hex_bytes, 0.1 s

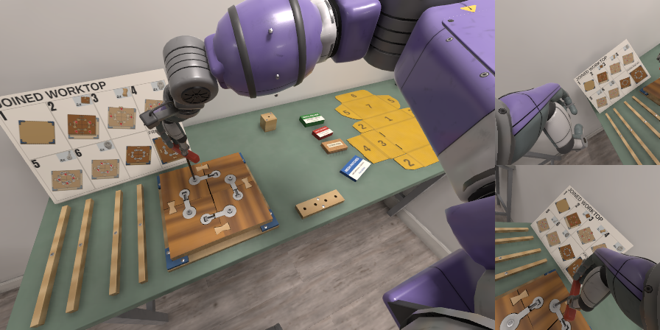R -169 314 332, 1 100 0, -76 1 65, 33, tips 15 23 124, 21 71 126, 4 71 125, -12 72 122. L -495 95 76, 0 100 0, 38 0 -93, 12, tips 18 -28 106, 18 -66 108, 6 -43 74, -10 -40 65. Base. Head -22 49. Camera 503, 0 76 65, 100 0 0

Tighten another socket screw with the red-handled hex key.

8057EA8007F87F8615A8A800800800800800800800800800800800800800800800800800800DF0800800800800800800800800800800800800800800800800800
